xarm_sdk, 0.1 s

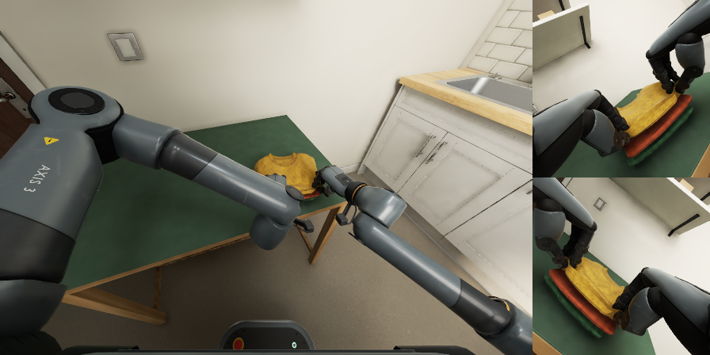R 533 -172 72, 47 23 -85, 77 37 52, 1, tips 14 33 123, 24 48 124, 6 52 125, -13 48 121. L 504 -39 75, 52 -5 -85, -85 5 -52, 0, tips 17 -36 122, 24 -50 125, 6 -49 123, -13 -48 121. Base. Head 0 46. Camera 131 0 524, 70 0 -72, 0 -100 0
right.set_servo_cartesian([533.4, -171.6, 72.1, 148.6, -0.3, 115.6])
right.set_gripper_position(9)
right.move_thumb(13.8, 32.7, 122.6)
right.move_index(23.6, 48.2, 124.2)
right.move_middle(5.6, 52.4, 125.5)
right.move_ring(-12.7, 48.3, 121.3)
left.set_servo_cartesian([503.6, -39.3, 75.1, -148.5, -0.8, -94.1])
left.set_gripper_position(0)
left.move_thumb(17.1, -36.0, 122.2)
left.move_index(23.7, -49.9, 124.7)
left.move_middle(5.6, -48.8, 123.3)
left.move_ring(-12.6, -47.5, 121.2)
base.move(0.0, 0.0, 0.0)
head.move(0.0, 45.8)

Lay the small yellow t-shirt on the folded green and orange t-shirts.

right.set_servo_cartesian([530.8, -172.3, 71.3, 149.2, -0.2, 115.4])
right.set_gripper_position(0)
right.move_thumb(17.8, 41.3, 120.2)
right.move_index(23.6, 50.7, 123.7)
right.move_middle(5.6, 56.4, 124.0)
right.move_ring(-13.2, 59.3, 122.3)
left.set_servo_cartesian([502.0, -40.1, 75.6, -149.0, -1.1, -93.8])
left.move_thumb(18.1, -41.5, 119.6)
left.move_index(23.7, -50.9, 123.2)
left.move_middle(5.6, -55.3, 122.8)
left.move_ring(-13.6, -58.0, 122.2)
head.move(-0.1, 45.8)
